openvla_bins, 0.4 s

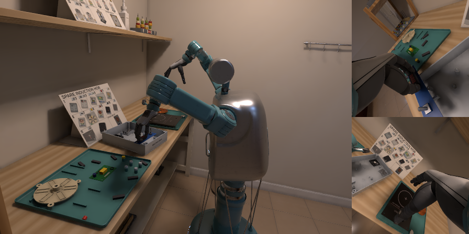R -5 -219 1267, -6 95 32, -96 -14 24, 96, tips 15 -12 123, 21 106 124, 4 106 125. L -164 99 1038, -7 94 33, 44 -26 86, 35, tips 15 -21 124, 24 -71 126, 7 -71 125. Base. Camera 529, 6 -95 -32

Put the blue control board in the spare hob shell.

128 128 128 128 128 128 255 128 128 128 128 128 128 128 128 128 145 117 167 128 133 131 55 128 128 128 128 128 128 128 128 128 128 128 128
